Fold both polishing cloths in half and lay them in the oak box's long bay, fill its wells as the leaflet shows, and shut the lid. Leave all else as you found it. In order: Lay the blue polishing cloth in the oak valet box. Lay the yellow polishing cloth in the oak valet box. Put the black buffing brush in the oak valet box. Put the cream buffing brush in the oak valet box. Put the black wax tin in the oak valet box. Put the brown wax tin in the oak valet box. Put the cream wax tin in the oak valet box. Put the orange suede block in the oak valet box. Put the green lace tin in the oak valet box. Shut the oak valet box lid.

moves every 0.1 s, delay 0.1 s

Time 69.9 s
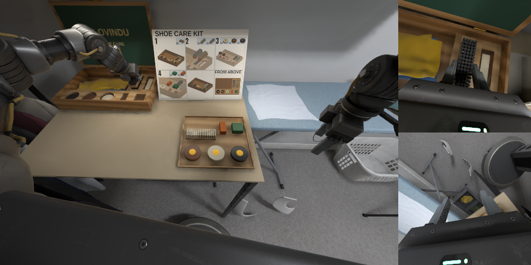C552 R590591311500600500443500418070e634505271 L418604423502579562600500496035e386538328 E510552

L501500500
hold
hold
hold
L500499500504500500500
L500500501508500500500
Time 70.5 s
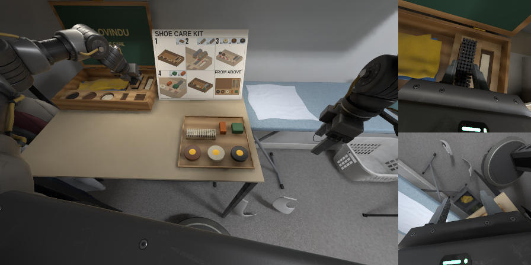C551 R590591312500600500443500418070e634505271 L418604423502579562600500496035e386538328 E510552

L500502500509500500500
L500503499506500499500
L500504499
L500504498499500500500
L500505498496500501500
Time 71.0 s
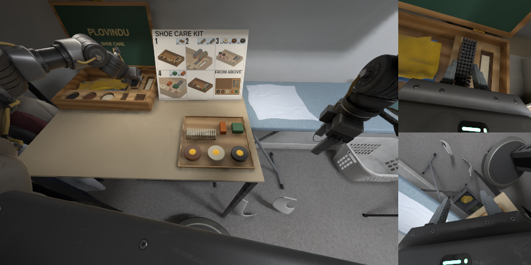C551 R590591312500600500443500418070e634505271 L418605423503572569600500497035e382541325 E510552

L501504499494500500500
L500504501494500500500
L500503501494500500500
L500502501
L500501500
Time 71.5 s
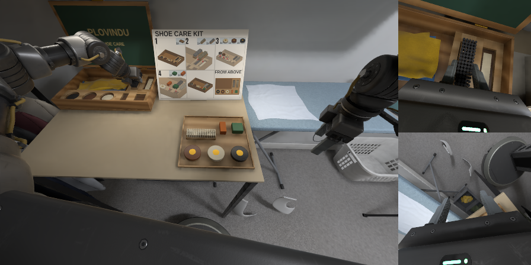C551 R590591312500600500443500418070e634505271 L418607423502578563600500496035e385540328 E510552

hold
hold
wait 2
L500501500500500500510
L500501500500500500508
hold
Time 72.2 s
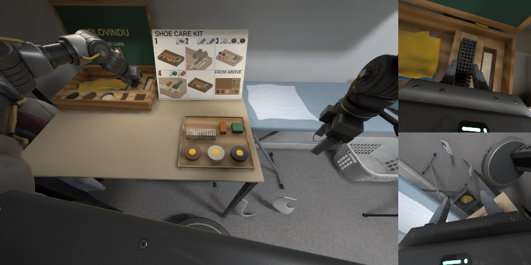C551 R590591312500600500443500418070e634505271 L418608423502579562600500497039e386540328 E510552

hold
L499498499
L499484494
L499470486
L501469469500500500500
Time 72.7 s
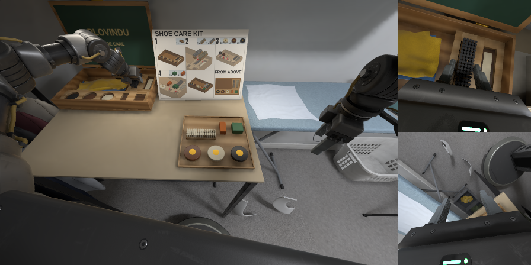C552 R590591311500600500443500418070e634505271 L418606422502579562600500497043e385539327 E510552

L501480453e473485477
L502489443
L503494440499501500500
L508497440498504501500
L514498441496507502503
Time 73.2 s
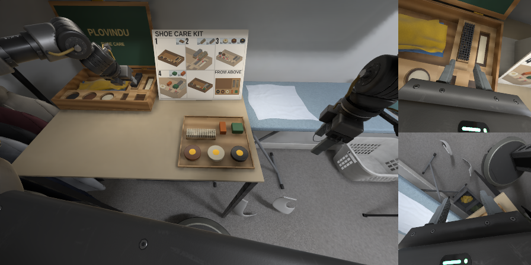C551 R590591312500600500443500418070e634505271 L418596401502578562600500496043e372533317 E510552

L523498449494512503500
L530500459493517503500
L534501469492519503500e505490503
L535502475493520503500
L535501478493521503500
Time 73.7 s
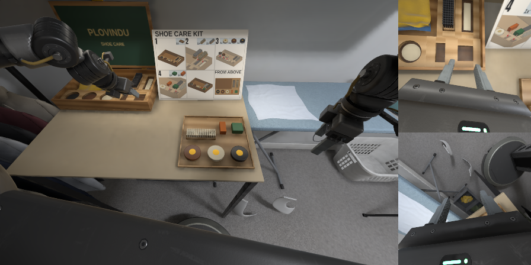C551 R590591312500600500443500418070e634505272 L429596378511583554597503475046e368531312 E510552

L534501479494521502503
L534500479495521501500
L533501479496521500500
L533500479496521499500
L533500479496521499503
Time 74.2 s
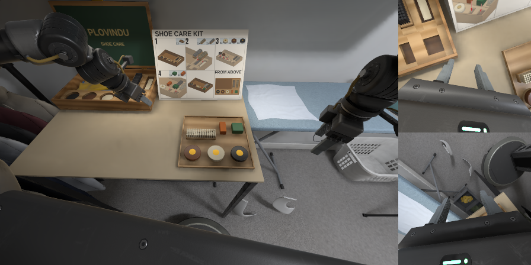C551 R590591312500600500443500418070e634505271 L446596367525588540582503443049e373528316 E510552

L534500479497521498500e509497507
L533500479498521498500
L533499479499521497500
L533499479500521497500
L533499479500521496500
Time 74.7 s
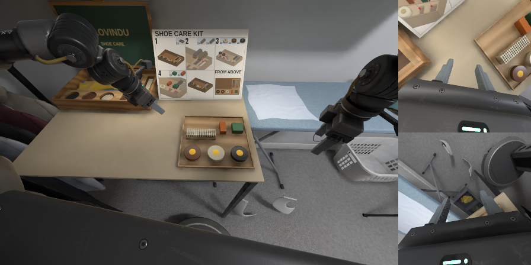C551 R590591312500600500443500418070e634505271 L462596357538589525557499418052e378528320 E510552

L533500479500521495504
L533499479501520494500
L533499479502520494505
L533499479502520493500e511505509
L532499480503519493500e512504509
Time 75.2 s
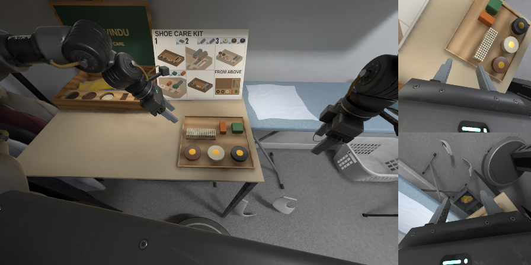C551 R590591312500600500443500418070e634505271 L479596346552585510524497403057e383530324 E510552

L529499482503517493500
L525498484503514494500
L515499490501509496500
hold
hold
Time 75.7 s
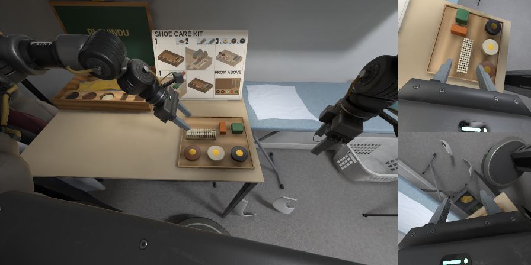C551 R590591312500600500443500418070e634505271 L492595338561579499498500400057e388533328 E510552

hold
hold
L500499500
hold
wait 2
L510511500
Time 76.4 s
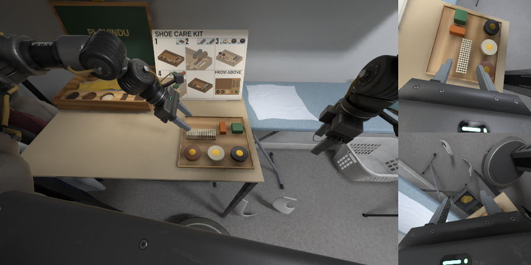C551 R590591312500600500443500418070e634505271 L492595338561579498497500400057e388533328 E510552

L521524500
L527534499
L523535500
L514532499
L506526499
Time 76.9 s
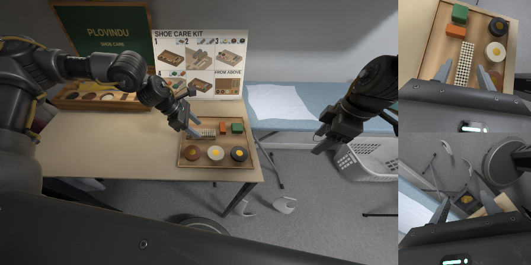C552 R590591311500600500443500418070e634505271 L501608338561579498497499400057e396540334 E510552

L501515500
L500506500
hold
L500500499500500500469
hold
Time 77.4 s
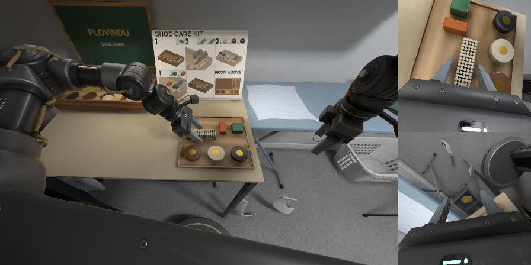C551 R590591312500600500443500418070e634505271 L502614337561579498497500400057e399546335 E510552

hold
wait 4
L500500500
hold
hold
L497482502500498500500e496483497
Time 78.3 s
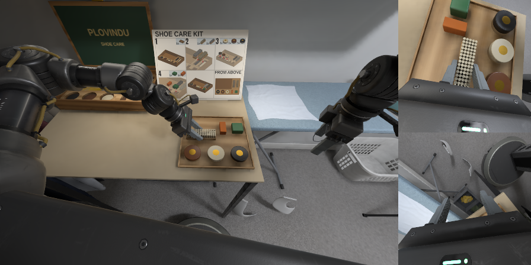C551 R590591312500600500443500418070e634505271 L502614337561579498497500400035e399546335 E510552

L492464505500496500500
L483455510500491501500
L473460514500486502500
L466474518500482503500
L462487520500480502500
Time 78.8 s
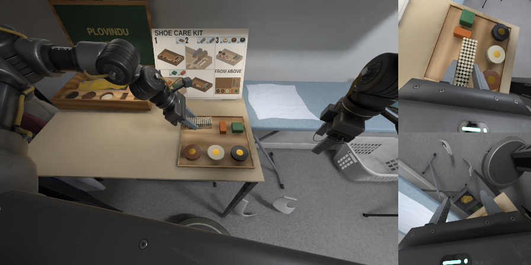C551 R590590312500600500443500418070e634504271 L496598341560580505509500400035e393534331 E510552

L462495521500479502500
L461497520500479501500e477495483
L462497520500479501500
L461497521500479501500
L462498521500479501500
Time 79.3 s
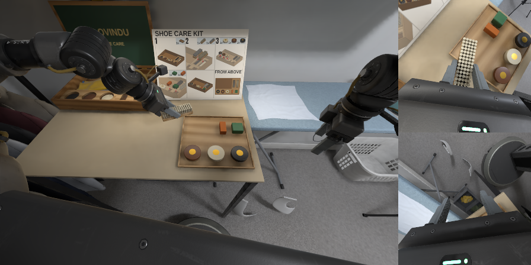C551 R590591312500600500443500418070e634505271 L477595351553581525543500410035e380531323 E510552

L463498522500479500500
L464499522500479500500
L464500522500479500500
L465500522500479500500e492497491
L465500523500478500500
